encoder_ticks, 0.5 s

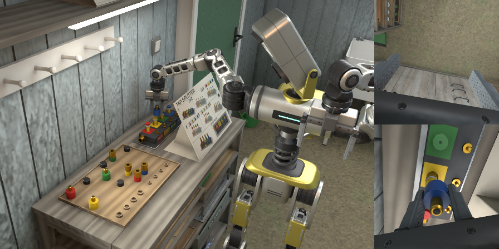R joints 82 146 -112 73 105 -68 -102, -146 -668 941, 0 0 -100, -42 91 0, 35. L joints 152 27 -121 88 -38 97 -131, 381 136 1311, 0 0 -100, 0 100 0, 110. Torso joints 477. Base. Camera 1304 151 1857, -79 -35 -51, -44 90 6
2980,3712,778,2882,3242,1280,883,35,3781,2356,672,3053,1619,3155,560,110,477,0,0,2048

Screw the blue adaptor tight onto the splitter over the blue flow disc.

3051,3697,746,2563,3293,1216,371,26,3780,2357,671,3058,1618,3151,561,110,479,0,0,2048
